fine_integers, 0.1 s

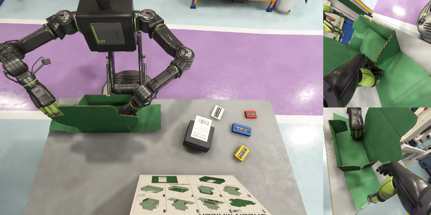R 509 -213 915, 2 1 -100, 77 64 3, 81, tips 15 -1 124, 21 95 126, 4 95 125, -13 96 122, -28 96 106. L 559 113 820, 34 8 -94, 15 98 14, 0, tips 17 -37 124, 22 -49 125, 5 -49 124, -12 -48 121, -27 -48 108. Base. Camera 922 245 1657, -46 3 -89, 5 100 2
50881,-21337,91512,13250,28338,351,8059,1511,-105,12432,2126,9456,12572,376,9450,12522,-1253,9558,12159,-2759,9633,10645,55885,11344,81996,2502,27836,1576,0,1656,-3701,12410,2234,-4933,12491,499,-4932,12368,-1235,-4768,12072,-2745,-4847,10845,0,0,0

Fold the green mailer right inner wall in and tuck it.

49427,-23708,90173,15354,27346,390,8076,1518,-96,12435,2120,9450,12575,377,9469,12523,-1249,9563,12154,-2813,9668,10639,55723,11445,80984,2571,27978,1681,0,1856,-6501,11210,1934,-3733,11991,500,-4582,12187,-1212,-4605,11994,-2749,-4842,10845,-13,6,3
